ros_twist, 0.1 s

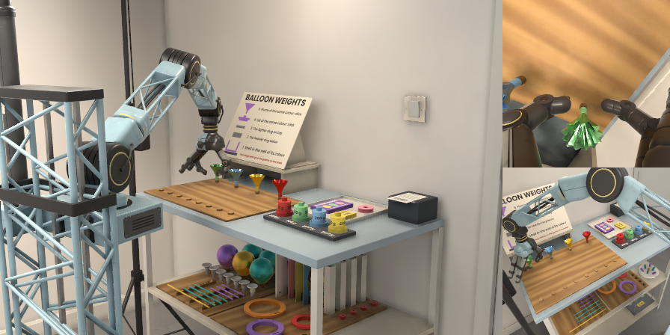R 872 280 48, 0 0 -100, -16 99 0, 43, tips 0 -35 158, 30 125 157, 0 32 160, -30 124 157. Camera -1037 -1295 584, 79 57 -20, 58 -81 -1

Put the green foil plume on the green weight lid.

twist: {linear: {x: 0.026, y: 0.000, z: -0.032}, angular: {x: 0.00, y: 0.00, z: 0.00}}
gripper: {position: 0.044}
thumb: {thumb_x: 0.000, thumb_y: 0.000, thumb_z: 0.000}
index: {index_x: 0.000, index_y: 0.000, index_z: 0.000}
middle: {middle_x: 0.000, middle_y: 0.000, middle_z: 0.000}
ring: {ring_x: 0.000, ring_y: 0.000, ring_z: 0.000}
